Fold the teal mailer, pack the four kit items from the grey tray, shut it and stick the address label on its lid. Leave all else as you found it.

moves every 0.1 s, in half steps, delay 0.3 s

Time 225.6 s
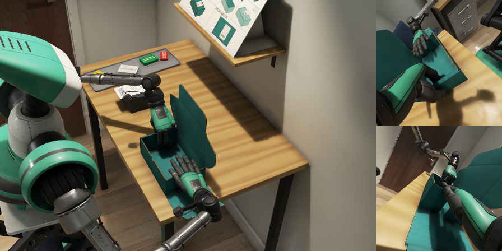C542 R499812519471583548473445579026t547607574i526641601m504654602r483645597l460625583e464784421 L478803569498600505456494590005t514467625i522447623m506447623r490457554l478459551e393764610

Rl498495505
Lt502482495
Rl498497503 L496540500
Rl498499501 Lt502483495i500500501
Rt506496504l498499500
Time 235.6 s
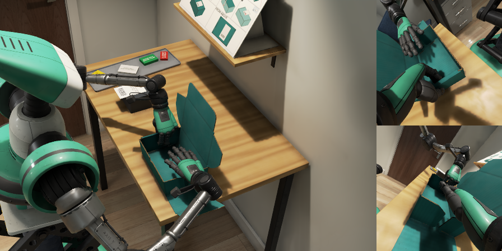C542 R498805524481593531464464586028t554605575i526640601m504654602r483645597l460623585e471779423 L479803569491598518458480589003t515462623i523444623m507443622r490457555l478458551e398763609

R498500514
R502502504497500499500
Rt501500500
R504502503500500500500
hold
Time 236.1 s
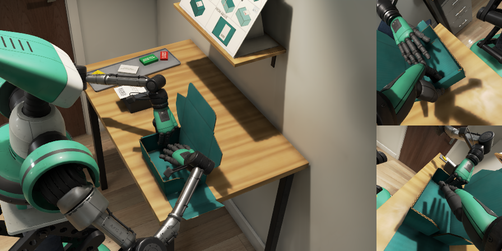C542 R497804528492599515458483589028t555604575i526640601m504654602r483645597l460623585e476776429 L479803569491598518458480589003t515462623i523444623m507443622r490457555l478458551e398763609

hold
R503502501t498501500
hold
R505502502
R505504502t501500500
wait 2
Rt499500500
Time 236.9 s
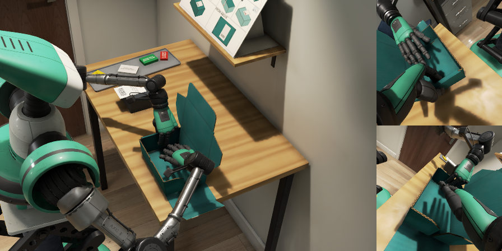C542 R497804528492599515458483589028t555604574i526640601m504654602r483645597l460623585e476776429 L479803569491598518458480589003t515462623i523444623m507443622r490457555l478458551e398763609

R502504504t498501500
R494526523492500497500t499500500
R486550543485500492500
R483550547485498492500 L498524501
R487536540490498494500 L498522501
R488524533494500496500 L498518501
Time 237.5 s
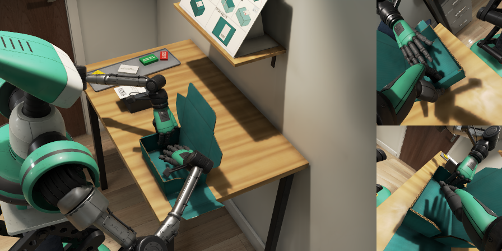C542 R495810532495599510458489590028t556604574i526641601m504654602r483645597l460623585e477777433 L479803569491598518458480589003t515462623i523444623m507443622r490457555l478458551e398763609

R489518528496500497500t499501500 L498514501
R492512520497500499500 L498514501
R496504513 L498514501
R496502511
R496502511t501500500
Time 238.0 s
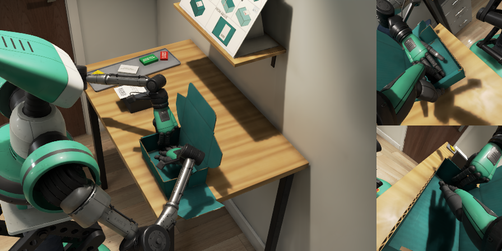C542 R492816540498600503457496590028t556604574i526641601m504654602r483645597l460623585e477779441 L479803570490598517458480589004t515462623i523443623m507443623r490457555l478458551e398763609

R496502511
R496502511t499500500m500501498
R496500511t497501500m500501498
R495500512t496501500m500501498
Rt499500500m500503496
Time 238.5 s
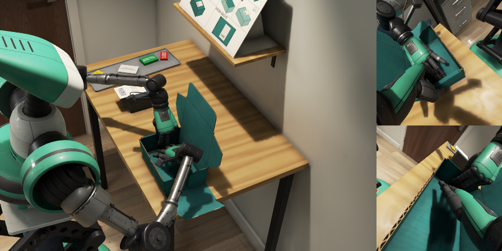C542 R491817543498600503457497590028t557604574i526641601m504651604r483645597l460623585e477780443 L479803570490598517458480589004t515462623i523443623m507443623r490457555l478458551e398763609

Rt502499500m500504495
L499518498
Rm500505494 L499522498
L497526499
Rm500506493 L497530499
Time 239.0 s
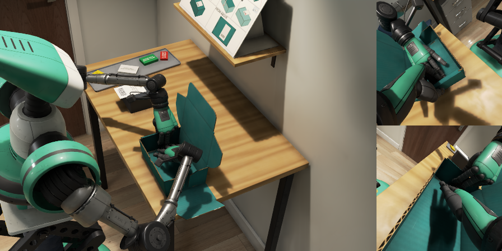C542 R491817543498600503457496590027t555604574i526641601m504650605r483645597l460623585e477780444 L479803570491598517458481589003t515462623i523444623m507443623r490457555l478458551e398763609

Rm500506492 L498534501
Rm500507492 L498536501
Rm501507491 L498536501
Rm501507491
Rm501508490
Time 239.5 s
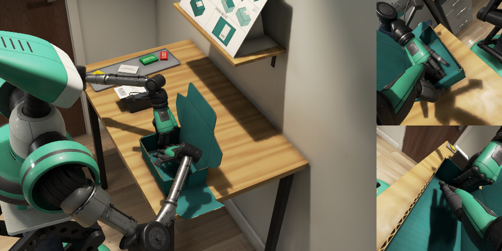C542 R490817543498600503458496590027t556604574i526641600m504651605r483645597l460623585e477780444 L479803569492598517458481589003t515463624i523444623m507444622r490457555l478458551e398763609

Rm501508490
Rm501508490
Rm502509489
Rm502509488
hold
Rm501509488
R498494510i500499500m501510486
R499492507 Lt503473488i499506498m499507497
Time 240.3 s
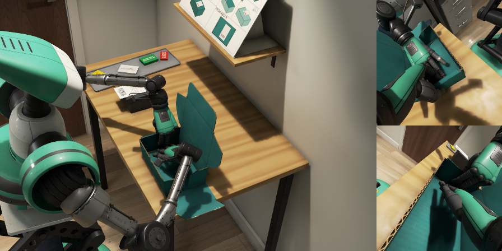C542 R491817543498600503458497591027t556604574i526641600m504651606r483645597l460623585e477780444 L479804569491598518458480589003t515463624i523445622m507444622r490457554l478458551e398763609

Ri501503496m501511485 Lt501489497i500502499m499503499r500500501
Rm501511484 L496532502t500501500i500499500m500499500
Rm501511484 Lr500500501
Rm501510484 Lt500499499i500498500m501496501
Ri500503496m500510485 L496522500i500499500
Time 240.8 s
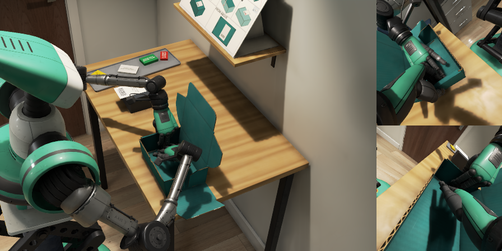C542 R491817543498600502457497590027t556604574i526640602m505652604r483645597l460623585e477780444 L479805569491598518458480589005t515466625i523445622m506446621r490457554l478458551e398763609

Ri500503496m500510485 L496524500i500501500
Ri500503495m500509485 L496528497t500496499i500503500m501494503
R498488510i500503495m500508486 L496530497t500495499m501493503
Ri501503495m500508485 Lt500494498m501491504
Ri501502495m500507487 Lt500493498m501490504
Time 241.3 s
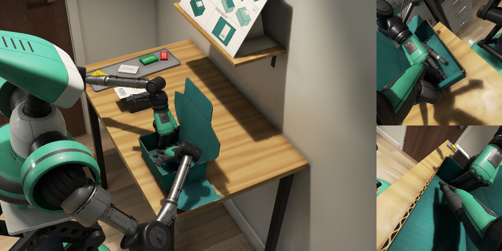C542 R491818542498600501457498590030t556604574i526642599m505655601r483645597l460623585e477780444 L479806570492598516458482589007t515469624i523445622m506448619r490457554l478458551e397764609

Rm499507486 Lt500492498m501488505
Ri500501498m499507486 Lm501487505
Ri500502497m499504489r500498503 Lt500491498m501486505
Rm499505488r500497504 Lt500490497m501485504
Ri500499500m499504490 Lm501484504r500501499
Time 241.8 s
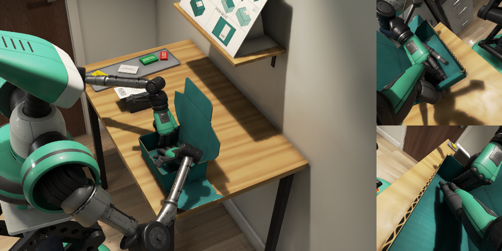C542 R491819542498600501458498591033t556604574i527645593m505657597r483647594l460623585e477780444 L479806570493599515457483589006t515469624i523446622m506448620r490456555l478458551e396764609

Ri500498504m499504492r500497504 L496532496t500489497m501483504
Ri500498504m499503493r500496505 Lm501482505
Ri500497504 Lt500489497m501481505
R496476515i500497504m499503494r500495505 Lt500488496m501480505
R502478508i500497504r500495505 L496526496504502507500t500487496r499501499
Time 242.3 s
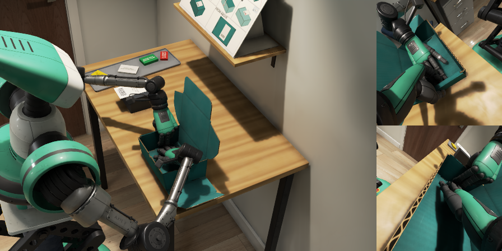C542 R491819542498600501458498591033t556604574i527646594m504657596r482648594l460623585e477780444 L479805570493599514457484589006t515468624i523446622m506448620r490457554l478458551e396764609

R504480500m499503494r500494507 L496520496500500504500m501479505
R505482497i500497504m499503494 L496512496496500502500t501487496i500501500m502479506
Rm499503495r500494507 L496506496494500501500t501487496m502479507
Rr500494506 L496502496494500501500i499504499m502481506
Ri501499501 L496496496491500500500i499505498
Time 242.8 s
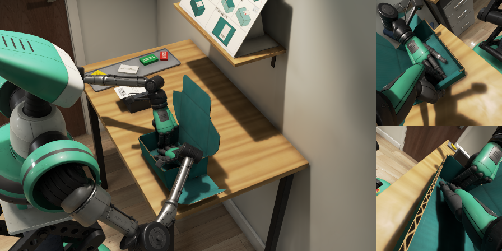C542 R491818541498600502457498590031t556604574i526644596m505654599r482646597l460623585e477780443 L479805570495599511457488589006t515465624i523444623m506444620r490457554l478458551e395764610

Ri501499501m498505494 L496490493490502498500t500489496i498507498r501500500
Ri500499501m497505494r500496504 L496488493489502496500i498508497m502485505
Ri500499500m496505495r500496504 L496492493i498509497m502488504
Rm495502497r501498502 Li499510496m502491503
Rm495503496 L500498496i499510495m502494501
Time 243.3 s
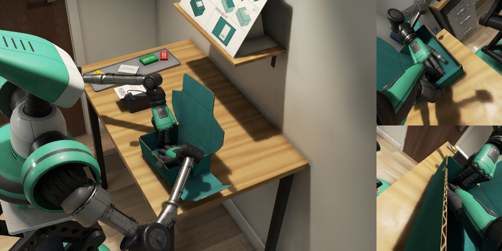C542 R492817541498600503456496590030t556604574i527643598m507654600r482642600l460623585e477779442 L478803570497600503457496590009t516464623i523442624m507437624r490457554l478458551e392764610

Ri499498502m496502498r501500501 Lt499495499i501501500m500494503r500503510l501503509
Ri499499501m495503497r500500501 Lt499500500i501497501m499502501r500503513
Rm497501498r500500501 Lt499501500i501496501m499504500
Ri500502499m499500499r500502497 Lm499508499
Rm501499502 L500508500t499501500m499507499
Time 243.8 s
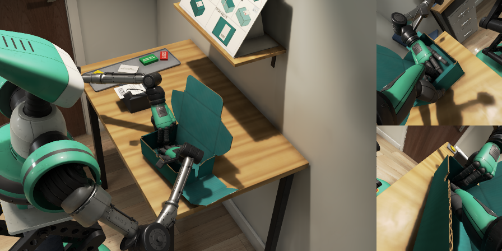C542 R492816541498600503457496590030t556604574i527642598m502656599r483642601l460623585e477779442 L478802570498600502457497590013t516465624i524441625m507433627r491459560l478461558e392764610

Rm502500500 Lm500506499
Rm502499502 Li500499501m500505500
Ri500500499m502500500r499503496 Li500499500m500501500
Rm501501498 Lt501489496i499505498m499505497r499500502l500500499
Lt503476491i498512496m499510494r499499500l501500497
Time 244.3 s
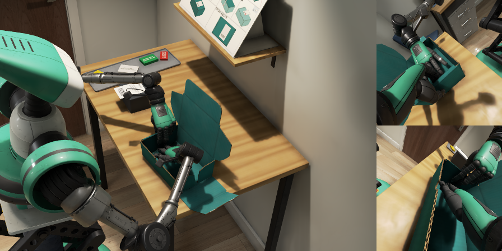C542 R491816542498600503457496590030t556604574i527644597m503654601r483642602l460623585e477779442 L478801570498600503457497590011t515467624i524438625m507443625r491460563l478461560e392764610

Lt504468485i497516494m499515491r500499498
R500500504m501501498 Li498512495m499513493r500499498l501499497
R497502508i500500501m501501498 Lt504469485r500499498l501499497
R496502509m500502497 Lr500499497
R496502509m500503497 Ll500500498
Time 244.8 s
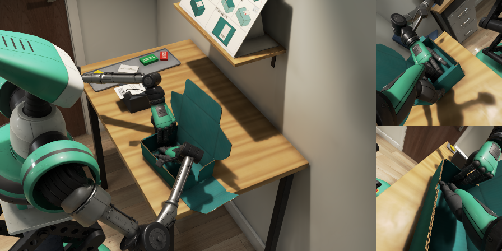C542 R492816542498600503457496590029t556604574i527644596m504652604r482642602l460623585e477779443 L478802570498600503457496590003t515463623i523443624m506446623r490458560l479461557e392764610

R498504505 Lr500499497l500500498
R499508503i500500499m500501498
R497510504m500502497 Lt503470485i498512495l500499498
R497510504i500500499m500502497
R497508504
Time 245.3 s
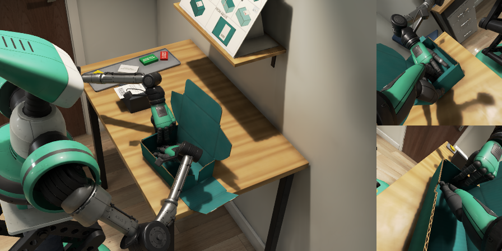C542 R491817543498600504457496590029t556604574i527643597m504652604r482642602l460623585e477780444 L478802570497600502457497590003t515463623i523443624m504446623r490457556l479460553e392764610

Rm500503497
Rm499502497 Lm501512494l500499499
Rm499503496
hold
Rm499502497
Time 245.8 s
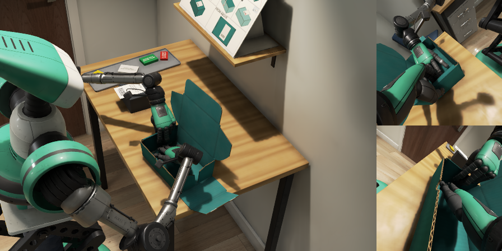C542 R491818543497600505457495590029t556604574i527643596m505652603r482642602l460623585e476780444 L478802570497600502457497590003t515463623i523443624m504446623r490457556l478459552e392764610

R497504504
R501504506497494499500m499502498 L501508497498494501500
R505502506497486499500 L501510497498488501500
R508500507496482497500 L501512497500484500500
R509500509496482497500i500500501 L499514498500484500500
R508502507496484500500m502503497 L499516498500484500500
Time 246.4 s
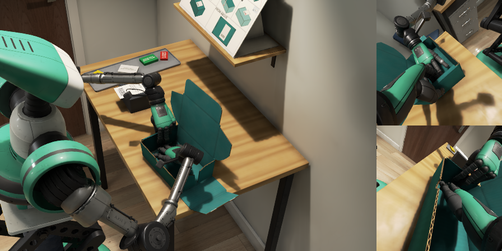C542 R492818544497600505453494588029t556604574i527643596m503652603r482642601l460623585e477780445 L478802570497600502453497588003t515463623i523443623m505446624r490457556l478458551e391764610

R508502507496484500500 L500518500498484501500
R504504504497488499500m503504496
R500508504m504504496 L500518500499496503500
R497510504m505504495
R496512504m505504495
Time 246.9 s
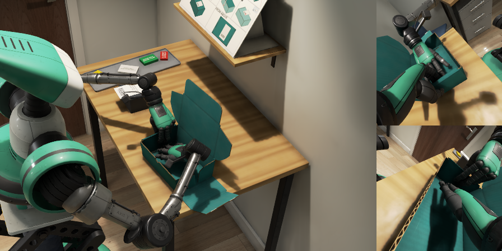C542 R494818545497600504443495582029t556604574i527643597m502653603r482642601l460623585e479778450 L478802570498600502443497582003t513463623i523445623m505445624r490456556l478458551e388765611

R495514503m505501499r500503496
R495514503m505499500
R496514504m505503496r500503496
Rm505502497r499503495
Rm505502497r499503495
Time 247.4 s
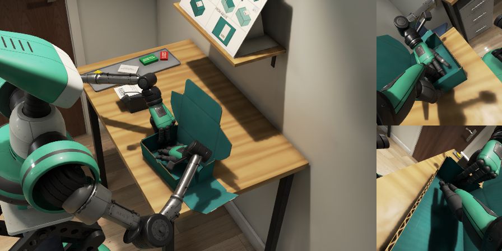C542 R495819545497600506443493582030t556604574i527643597m503654601r483643600l460623585e479778449 L478802570497600502442497581003t513463623i523445623m505445624r490456556l478458551e388765611

Rm505502496r499502495
Rm505501498r499502495
Rm505501498r499502496
Rm505499501r500500501
Rm505499502 L500512500
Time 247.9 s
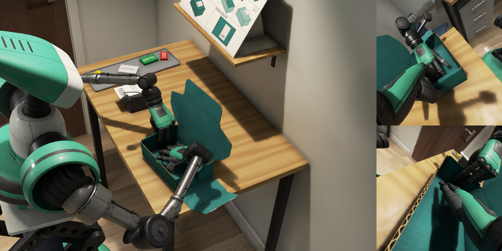C542 R495820545496600506443493582031t556604574i527644597m504655599r482645596l460623585e478779449 L478802570497600502442497581003t513463623i523445623m505445624r490456556l478458551e388765611

Rm505498503 L500506500t504475490i498508497m500511495
Ri500500499r500499502 Lt502490497i499503499m500504498
Rm504500500 L500506500t500501500i500499500m500500499
Ri500500499m504500501 Lt500501500m500499500
Ri500500501m503499501 Lt500501499i501498500m500498500
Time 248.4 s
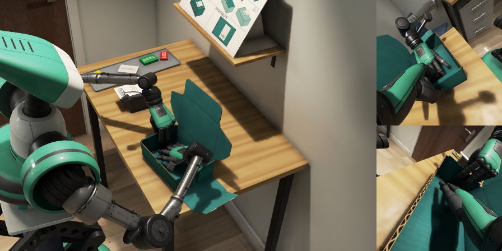C542 R495820545496600506443493582031t556604574i527643597m505655600r482646597l460623585e479779450 L478802570497600502442497581004t513464623i523445623m505445624r490457556l478458551e388764611

Ri500500501m503498503r500497503 Lt500500499i501497500m500497500
R496506500m502499501 L502502499t500500499i500497500m500497500
Ri500497503m502497503r500498502 Li500499500
Ri500500499r500500499 L500498500500500500500i500501500
Rm502497503 L503482501503500501500i500502500
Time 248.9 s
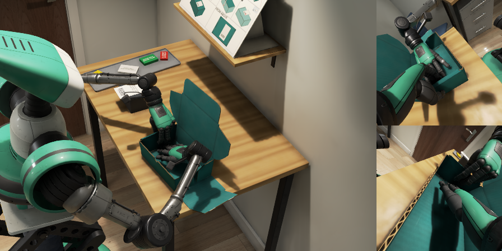C542 R494820545496600505443493582031t556604574i527644597m506656599r482645598l460623585e479779450 L478802570496600501442497581012t514469623i524442623m505442623r490457556l478458551e388765611

Rm502497503 L503462501504500503500t499498499
Ri501501497m501498502 L503450501504500504500t499498499
Ri501502496m501497503r500500501 L502448499506500504500t501501501i500496502m501498502r500503510l501503509e521476507
Ri501502496m501498501r500500501 L503454501511500508500t502496500m501499501l501503508
Ri501502496m501496503 L501464502515500512500t503486497i499502500m501504499r500501505l501501504
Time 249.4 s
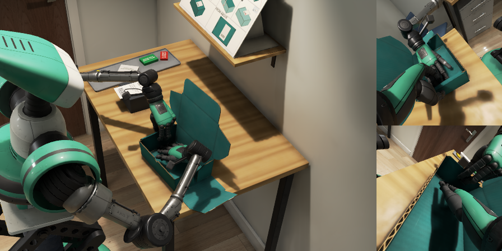C542 R494819546496600506443493582030t556604574i526642599m505655601r482645597l460623585e479779450 L478796570495600504442494581012t513469623i523443623m505441624r490457556l478458551e391762612

Ri501501495m501498501 L499482503512500510500t504476492i498510497m500511495r500500497l500499498
Ri501502495m501496502 L499496503t500504502i501499501m500500501r500500501l500500501
Ri500501497m501498500 Lt499507504i501500502m500500503
Ri500500501m501497501r500500499 Lt499507504m500500503
Ri500500502m501496504 L500508500t500499501i500505500m500504500
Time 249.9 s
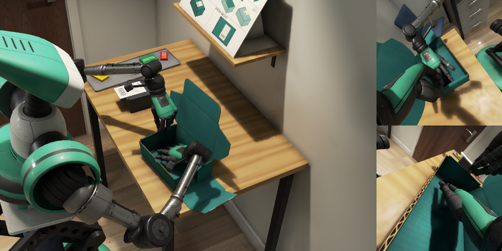C542 R494820545496600505442493581031t556604574i527643596m505656598r482645597l460623585e479779450 L478789571488598513443483580000t516456620i523444624m506446623r490460563l479461557e397758612

Ri500499503r500499501 L500516500t500495501i500506500m500505500
Ri500499501m501495506 L500520500t500495500i500505500
Rm501495507 L498518501t500495500m500501500
Ri499499501m501495507r501499502 L497522504t501485494i498508497m499506497r500500499l500500499
Rm501495507 L497524504t502481492i498510496m499507497r500500497l501499498
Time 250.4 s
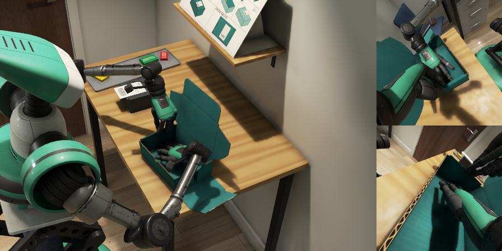C542 R494820545497600505442494581031t556604574i527644596m505655597r482646596l460623585e479779450 L478790570489599512443483580000t515460625i524448626m506450625r490460566l479461559e396759612

Rm501494507r501498502 L498524505t501487495i499506498m500504500l501500497
Ri500499502m501494508r501500500 Lt501492497i499502499m501502501r500500497l500499498
Lr500500499
Ri500499500m502493508r501499501
hold
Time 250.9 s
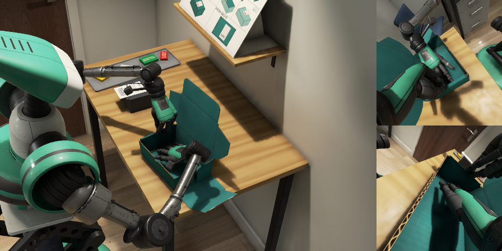C542 R494820545497600505442494581031t556604574i526644596m504655599r482645597l460623585e479779450 L478791570490599513443484580000t515460625i524452625m506453623r490460563l479461556e396759612

Rm502492508r500499501 L496522506
Ri501500499m502493508 L496526506
Rm502493508 L496528506
L495530507
Ri501501498m502492509 L496534509
